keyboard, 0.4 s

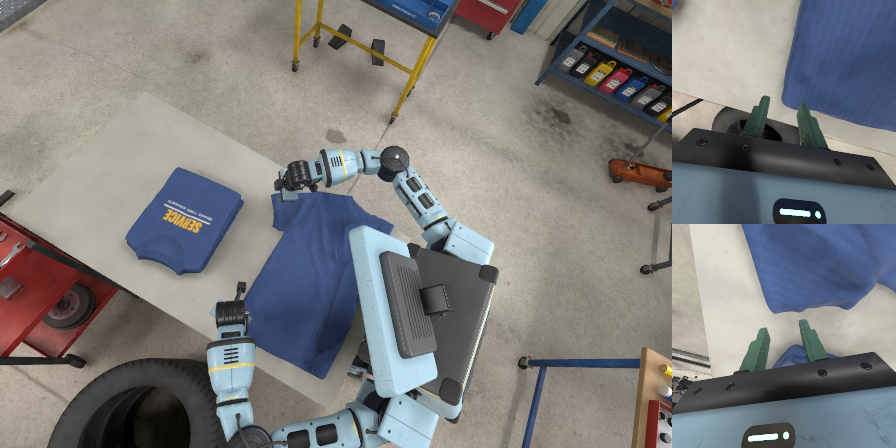R -39 1133 584, -32 94 12, 16 18 -97, 41. L -158 1128 129, -12 99 7, 88 14 -45, 38. Base. Camera 2043, 14 91 38, 99 -15 0

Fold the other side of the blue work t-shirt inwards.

R> a6 f12 w8 i3 q13 l7 L> a2 f14 w7 k1 l2
